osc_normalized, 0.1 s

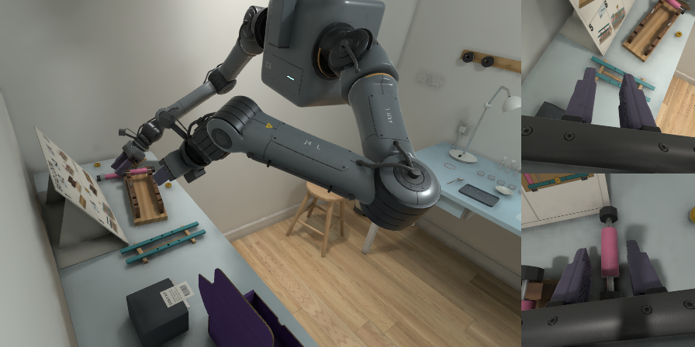R 536 -436 40, 73 14 -67, 18 -98 0, 43. L 446 150 349, 35 -61 -71, -86 -50 0, 30. Base. Camera 560 805 765, -42 -75 -52, -90 43 10

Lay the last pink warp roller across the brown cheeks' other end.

[0.036, 0.007, -0.029, 0.000, 0.000, 0.000, 0.10, 0.000, 0.000, 0.000, 0.000, 0.000, 0.000, 0.37, 0.000, 0.000, 0.000]
